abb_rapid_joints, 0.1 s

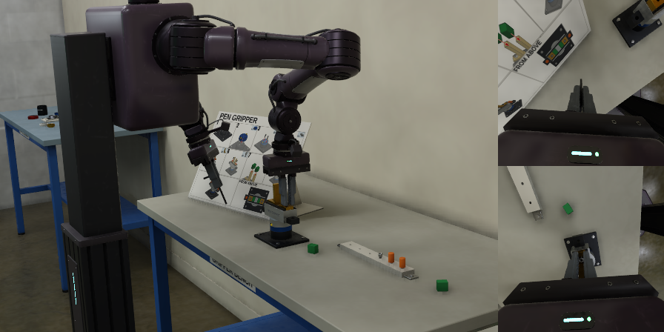R joints 85 25 -110 108 -70 -12 91, 375 -65 117, 0 0 -100, -99 15 0, 9. L joints 79 84 -120 133 -36 -25 -100, 321 235 110, 25 -23 -94, -65 -76 1, 5. Torso joints 829. Base. Camera -551 -1636 621, 45 86 -22, 88 -47 -5
T_ROB_R: MoveAbsJ [84.8,25.0,-109.7,108.5,-70.4,-11.7,90.7], vmax, fine, tool0;
T_ROB_R: g_MoveTo 8.8;
T_ROB_L: MoveAbsJ [79.0,84.5,-120.0,133.0,-35.9,-25.3,-99.9], vmax, fine, tool0;
T_ROB_L: g_MoveTo 4.6;
Set_torso [829.0];
Set_base [0.0,0.0,0.0];

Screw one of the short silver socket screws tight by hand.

T_ROB_R: MoveAbsJ [83.4,25.3,-108.3,108.5,-71.7,-12.5,116.5], vmax, fine, tool0;
T_ROB_R: g_MoveTo 22.8;
T_ROB_L: MoveAbsJ [78.9,84.4,-120.1,132.8,-35.6,-25.3,-100.1], vmax, fine, tool0;
T_ROB_L: g_MoveTo 0.3;
Set_torso [830.1];
Set_base [-0.1,-0.1,0.0];
